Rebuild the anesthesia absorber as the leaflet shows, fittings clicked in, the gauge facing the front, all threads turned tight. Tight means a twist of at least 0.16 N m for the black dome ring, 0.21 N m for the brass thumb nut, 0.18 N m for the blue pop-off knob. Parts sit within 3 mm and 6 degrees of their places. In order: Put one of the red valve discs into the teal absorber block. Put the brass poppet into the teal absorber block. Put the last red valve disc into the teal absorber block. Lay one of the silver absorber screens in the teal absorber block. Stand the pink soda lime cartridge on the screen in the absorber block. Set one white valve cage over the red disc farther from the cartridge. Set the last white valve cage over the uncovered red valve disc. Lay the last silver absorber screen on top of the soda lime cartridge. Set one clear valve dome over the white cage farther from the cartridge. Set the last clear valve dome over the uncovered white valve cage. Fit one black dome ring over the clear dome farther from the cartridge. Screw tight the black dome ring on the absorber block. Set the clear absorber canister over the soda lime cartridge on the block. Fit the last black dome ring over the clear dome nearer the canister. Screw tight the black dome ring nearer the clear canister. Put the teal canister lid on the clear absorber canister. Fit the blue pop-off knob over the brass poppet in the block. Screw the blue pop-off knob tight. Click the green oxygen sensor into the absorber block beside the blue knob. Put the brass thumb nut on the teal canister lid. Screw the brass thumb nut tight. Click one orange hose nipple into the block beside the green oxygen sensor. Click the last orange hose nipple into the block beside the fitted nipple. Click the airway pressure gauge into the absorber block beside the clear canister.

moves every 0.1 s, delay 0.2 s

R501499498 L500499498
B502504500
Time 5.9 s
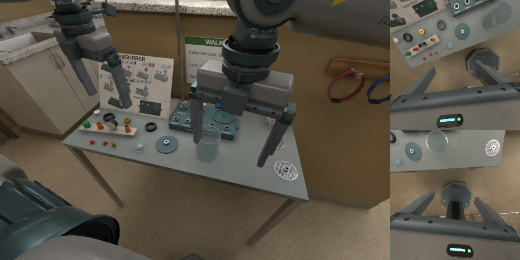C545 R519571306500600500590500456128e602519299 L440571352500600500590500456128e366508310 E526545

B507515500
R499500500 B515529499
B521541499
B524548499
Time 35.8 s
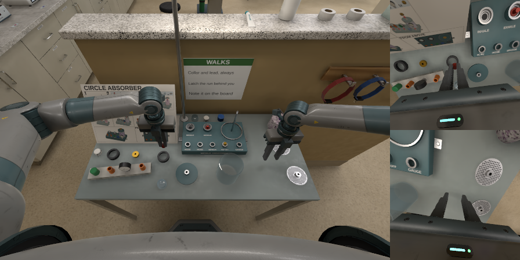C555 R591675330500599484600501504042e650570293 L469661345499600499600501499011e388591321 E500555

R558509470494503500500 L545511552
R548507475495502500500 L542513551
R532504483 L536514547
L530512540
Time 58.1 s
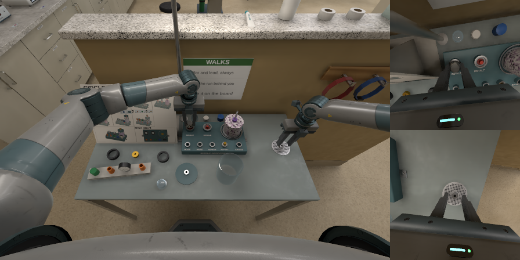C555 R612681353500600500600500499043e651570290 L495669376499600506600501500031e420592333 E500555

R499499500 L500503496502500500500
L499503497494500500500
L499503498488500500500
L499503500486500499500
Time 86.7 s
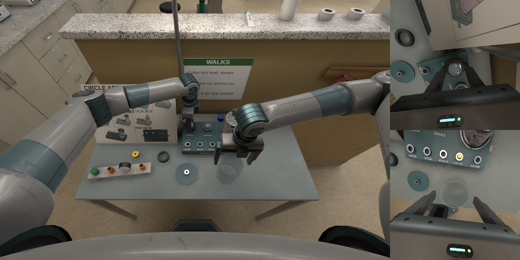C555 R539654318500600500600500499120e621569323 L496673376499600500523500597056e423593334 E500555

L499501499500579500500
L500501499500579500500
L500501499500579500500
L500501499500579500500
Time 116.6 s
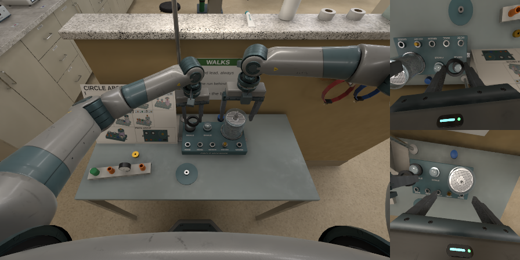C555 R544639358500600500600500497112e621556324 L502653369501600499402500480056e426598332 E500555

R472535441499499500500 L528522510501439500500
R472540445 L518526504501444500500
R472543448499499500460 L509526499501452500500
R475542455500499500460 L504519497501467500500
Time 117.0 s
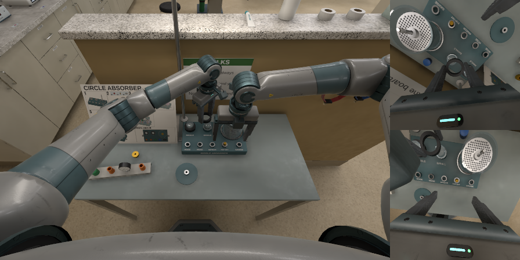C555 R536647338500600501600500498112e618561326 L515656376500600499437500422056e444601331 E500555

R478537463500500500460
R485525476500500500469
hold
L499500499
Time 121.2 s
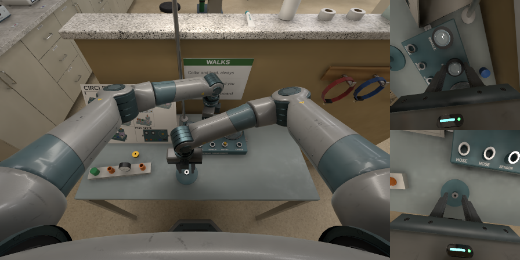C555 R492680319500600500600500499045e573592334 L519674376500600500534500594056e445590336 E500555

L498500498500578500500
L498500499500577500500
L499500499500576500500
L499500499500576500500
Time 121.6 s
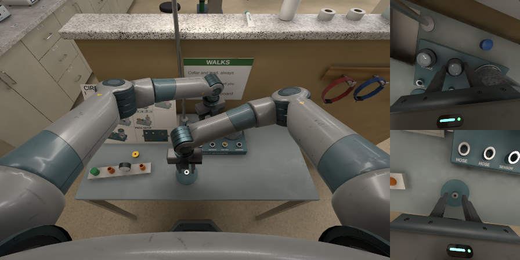C555 R492680319500600500600500499045e573592334 L518674376499600500594500534056e445586338 E500555

L499500499500574500500
L499500499500557500500
L499500499500534500500
hold
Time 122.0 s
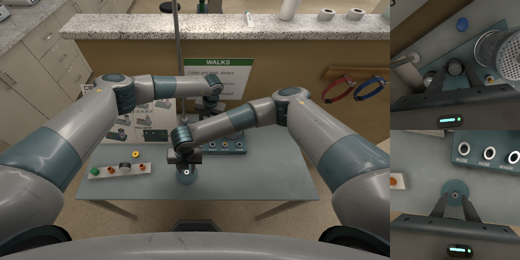C555 R492680319500600500600500499045e573592334 L518674376500600500588501452056e445583339 E500555

hold
hold
hold
L499499499500499500510
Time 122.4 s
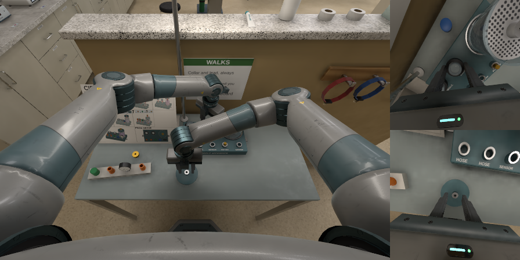C555 R492680319500600500600500499045e573592334 L518674376500600501570501429056e445582339 E500555

L500499499500495500500
L500498499500475500500
L501498499500452500500
L500498499500435500500e502511497
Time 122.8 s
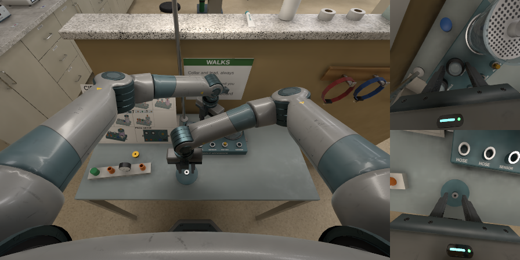C555 R492680319500600500600500499045e573592334 L518674376499600500571501429066e445582339 E500555

L500499499500427500500
L499499499500424500500
L499499499500423500500
L499499499500423500500
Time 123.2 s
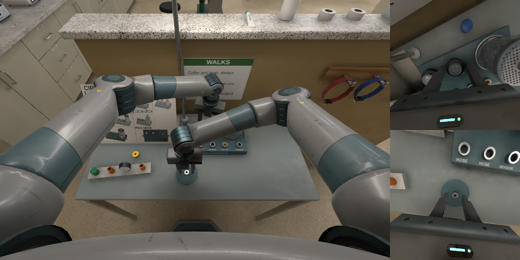C555 R492680319500600500600500499045e573592334 L518674376499600500598501482066e445584338 E500555

L500499499500424500500
L500499498500424500500
L500499498500424501500
L500499499500423500500e502515494
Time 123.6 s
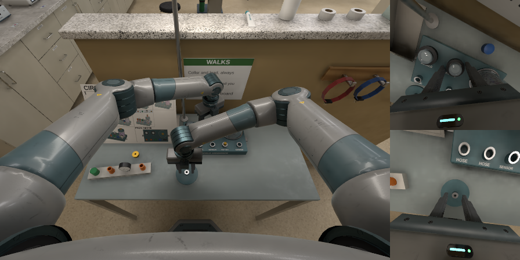C555 R492680319500600500600500499045e573592334 L518674376500600500578500562066e445587337 E500555

L500499499500423500500
L500500499500423500500
L500499499500423501500
L500499499500423501500
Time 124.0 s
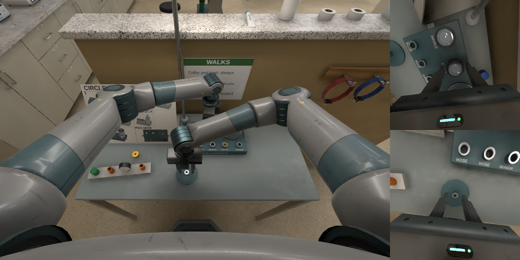C555 R492680319500600500600500499045e573592334 L518674376500600499505501600066e445592336 E500555

L500499499500424501500
L499499499500424500500
L500499499501424500500e503518491
L499499499501423501500
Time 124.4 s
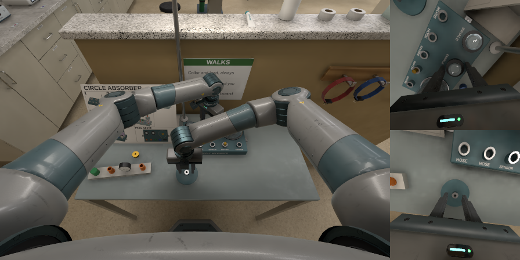C555 R492680319500600500600500499045e573592334 L518674376500600499428501569066e445596334 E500555

L500500498500423501500
L500499499500423501500
L500499499500423500500
L500499499500423500500
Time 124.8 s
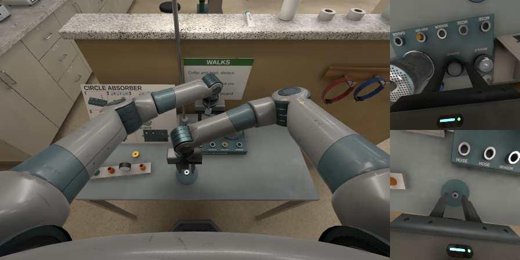C555 R492680319500600500600500499045e573592334 L518674376500600500400500491066e446601331 E500555

L500499499500428500487
L500499499500448500500
L499499498500475501500
L499500498500512501500
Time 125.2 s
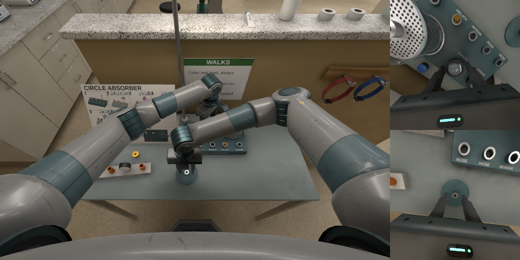C555 R492680319500600500600500499045e573592334 L518674376501600500441501419056e447607328 E500555

L499500498500543500500
L499500498500564500500
L499500498500573500500
L499500498500576500500e497485509
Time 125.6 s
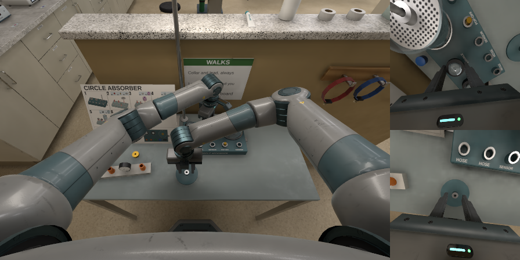C555 R492680319500600500600500499045e573592334 L518674376501600500445501416056e447607328 E500555

L499500498500577500500
L499500498500578500500
L499499498500578500500
L499499498500578499500
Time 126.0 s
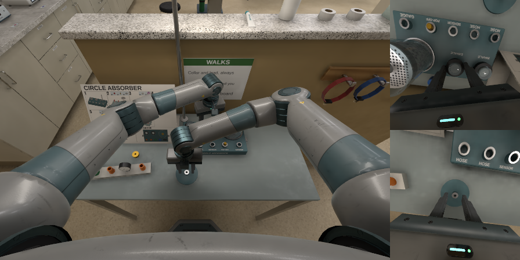C555 R492680319500600500600500499045e573592334 L518674376500600500401500483056e446601331 E500555

L499499498500577499500
L499499498500577499500
L499499498500577500500
L499499498500578500500
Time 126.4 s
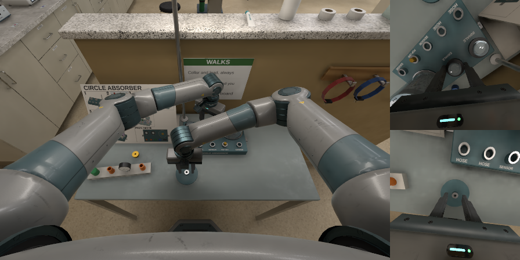C555 R492680319500600500600500499045e573592334 L518674376500600500423500563056e445596334 E500555

L499499498500577500500
L499499498500577500500
L499499498500577500500
L499499498500577500500
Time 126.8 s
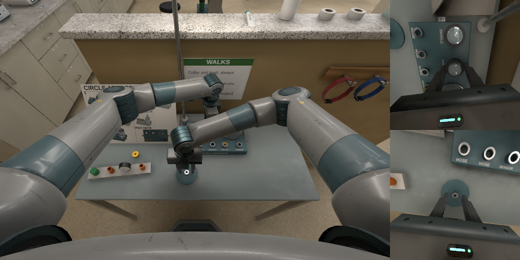C555 R492680319500600500600500499045e573592334 L518674376500600500498500600056e445591336 E500555

L499499499500577500500e503494502
L499499499500577500500
L499499499500577500500
L499499499500577500500
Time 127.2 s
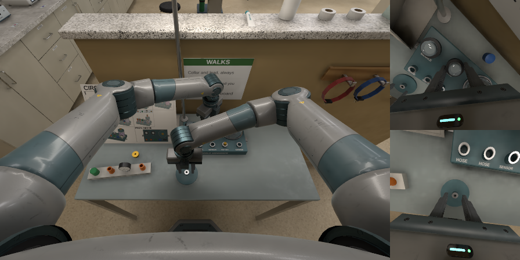C555 R492680319500600500600500499045e573592334 L518674376500600500574500567056e445587337 E500555

L499499499500577500500
L499499499500577500500
L499499499500573500500
L499499499500553500500
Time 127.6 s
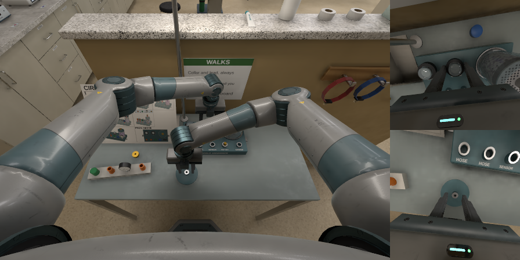C555 R492680319500600500600500499045e573592334 L518674376500600500599500488056e445585338 E500555

L499499499500530500500
hold
hold
hold
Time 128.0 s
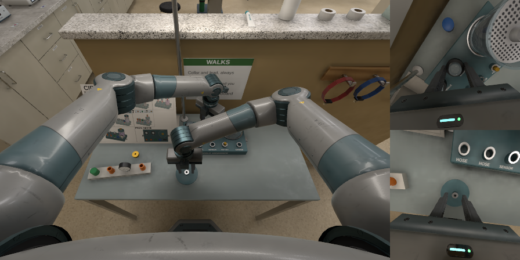C555 R492680319500600500600500499045e573592334 L518674376499600500572501431056e445582339 E500555

hold
L499499499500500500510
L499499499500495500500
L499499499500476500500
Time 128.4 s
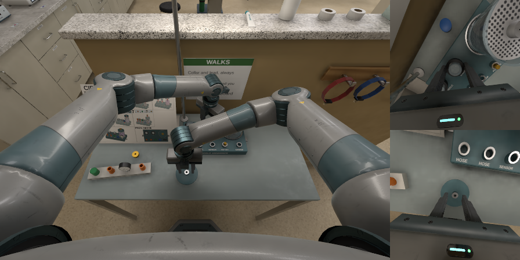C555 R492680319500600500600500499045e573592334 L518674376499600500570501428056e445582339 E500555

L500499498500453500500
L500499498500435500500
L500499499500427500500
L500499499500424500500
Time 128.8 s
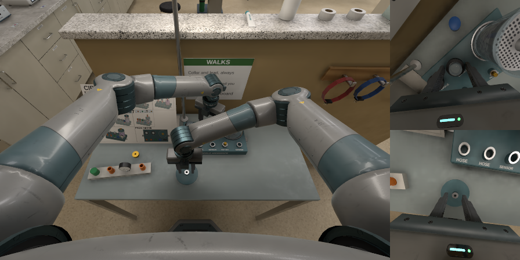C555 R492680319500600500600500499045e573592334 L518674376499600500588501452066e445583339 E500555

L500499499500424500500
L500499498500423500500
L499499499500423500500e500514495
L500499499500423500500
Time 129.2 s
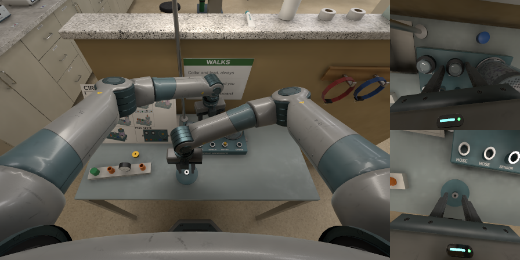C555 R492680319500600500600500499045e573592334 L518674376500600500594501533066e445585338 E500555

L500499498500423500500
L500499499500423501500
L500499499500423501500
L500499499500423501500
